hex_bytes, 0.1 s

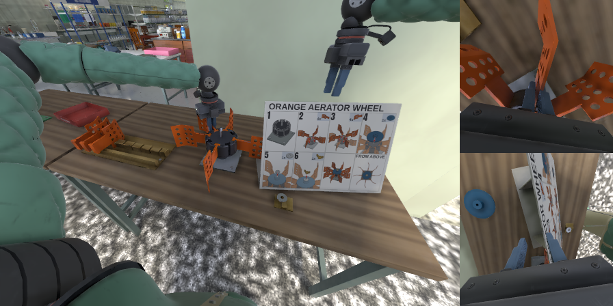R 324 176 495, 0 99 -15, -3 -15 -99, 40. L -80 375 584, 0 100 0, 87 0 49, 7. Base. Camera 474, 0 67 75, 100 0 0

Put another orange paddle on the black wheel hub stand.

800800800800800800A34800800800800800800AC1800800800
